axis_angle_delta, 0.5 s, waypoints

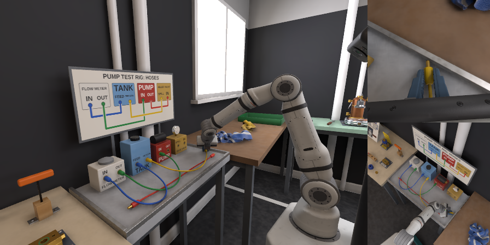R 608 16 17, 47 -46 -75, -70 -72 0, 16. Camera -46 781 391, 73 -66 -20, -67 -74 -2

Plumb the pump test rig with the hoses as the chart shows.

position: -1.0 2.7 6.3; rotation: 0.01 -0.01 1.00 12.0; gripper: 0.0
